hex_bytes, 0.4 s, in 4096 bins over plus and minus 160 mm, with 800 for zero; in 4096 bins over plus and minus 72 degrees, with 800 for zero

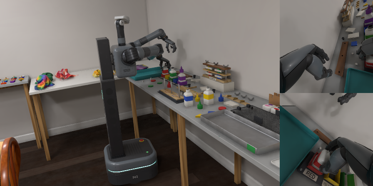R 197 583 2640, 0 100 0, 93 0 37, 47, tips 16 14 124, 26 77 125, 6 76 124, -13 42 57. L 283 435 2785, 0 100 0, -90 0 43, 31, tips 17 -23 123, 26 -71 124, 6 -71 124, -13 -40 67. Base. Camera 669, -3 29 96, 100 10 0

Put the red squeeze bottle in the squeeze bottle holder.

7ED7F87C88008008007BD7F272781580787880B80088A81F7FF801801800800800800800800AC3800800800800800800800800800800800800800800800
